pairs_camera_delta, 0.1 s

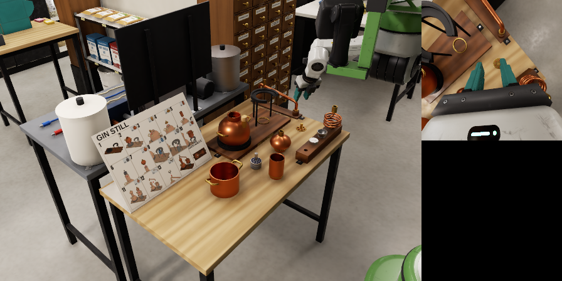R 396 -192 1596, -8 52 85, 96 -19 20, 37. Base. Camera 921, -4 -83 -56

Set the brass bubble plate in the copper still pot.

position x=+19 y=+43 z=+13 rotation rx=-0.2 ry=-4.5 rz=-3.1 grip=+1
